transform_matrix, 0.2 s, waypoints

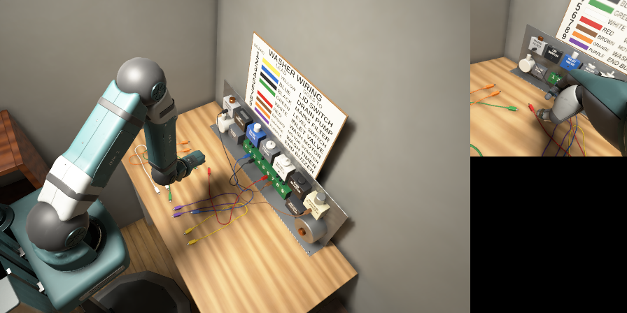R 503 131 165, 21 31 -93, 98 -12 18, 15, tips 15 26 124, 15 68 125, 6 43 74. Base. Camera 110 -425 1134, 44 40 -80, 73 -68 7
matrix: 0.056 0.976 0.209 0.503 0.944 -0.120 0.308 0.131 0.326 0.180 -0.928 0.165; gripper: 0.015; thumb: 0.015 0.026 0.124; index: 0.015 0.068 0.125; middle: 0.006 0.043 0.074
base: 0.000 0.000 0.000

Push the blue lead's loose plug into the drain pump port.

matrix: -0.137 0.963 0.233 0.486 0.985 0.107 0.138 0.116 0.108 0.249 -0.963 0.163; thumb: 0.015 0.025 0.124
